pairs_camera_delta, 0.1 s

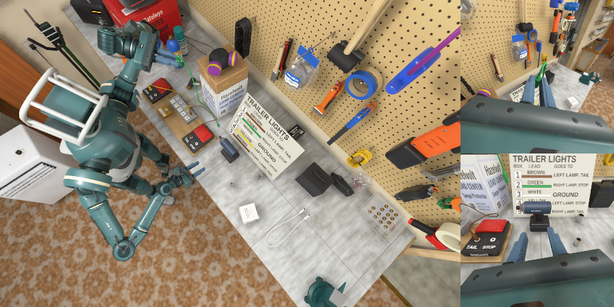R -157 68 1159, 74 -46 49, 67 60 -43, 40. L -179 -306 742, 95 21 21, -17 97 -18, 11. Base. Camera 1274, 0 -32 -95

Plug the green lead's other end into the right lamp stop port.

R: position x=-12 y=+5 z=+24 rotation rx=+0.7 ry=-2.2 rz=+0.2 | L: position x=+15 y=+51 z=+4 rotation rx=+0.7 ry=+1.3 rz=+1.1 grip=-10 | base forward=+0 left=+0 turn_left=+0.0
